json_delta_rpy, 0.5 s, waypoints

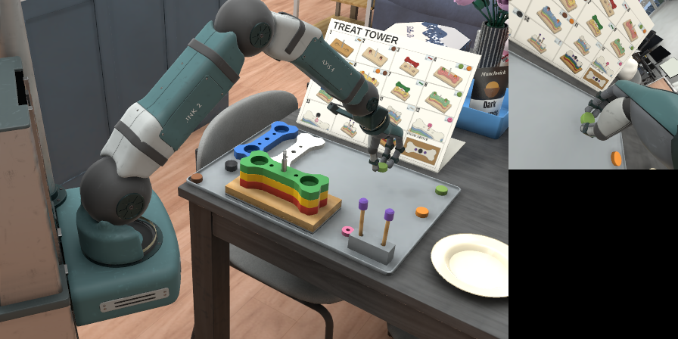R 691 185 68, 1 0 -100, 97 26 1, 20, tips 15 28 124, 24 62 126, 6 64 125. Base. Camera -29 -864 834, 30 79 -54, 94 -35 2

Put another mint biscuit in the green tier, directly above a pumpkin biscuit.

{"arm": {"position": {"x": -175.8, "y": 52.9, "z": 47.1}, "rotation": {"roll": -0.1, "pitch": 0.4, "yaw": 11.1}, "grip": 0.05, "thumb": {"thumb_x": 0.4, "thumb_y": 6.6, "thumb_z": -1.4}, "index": {"index_x": -0.6, "index_y": -3.1, "index_z": -0.8}, "middle": {"middle_x": -0.1, "middle_y": -3.1, "middle_z": -1.0}}}
